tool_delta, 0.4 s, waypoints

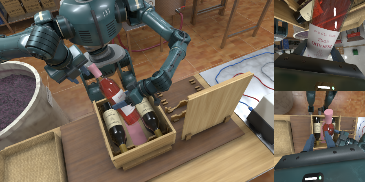R -233 436 441, 5 93 37, 80 -26 54, 35. L -130 614 459, -83 56 3, -26 -32 -91, 74. Base. Camera 876, -7 77 64, 100 9 0

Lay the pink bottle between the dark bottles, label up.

R497487521477515522500 L508500491520520519490 B500500500
